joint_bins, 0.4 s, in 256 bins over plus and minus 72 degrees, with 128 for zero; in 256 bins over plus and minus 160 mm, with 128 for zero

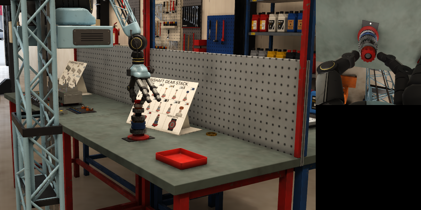R joints -66 58 -30 123 83 25 43, 451 320 202, 0 0 -100, 25 -97 0, 43, tips 0 -34 176, 30 125 157, 0 32 178, -30 124 157. Torso joints 871. Camera -356 -1657 544, 41 89 -17, 91 -42 1

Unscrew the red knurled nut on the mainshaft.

125 130 124 128 130 132 192 72 128 128 128 128 128 128 128 128 128 128 128 128 128
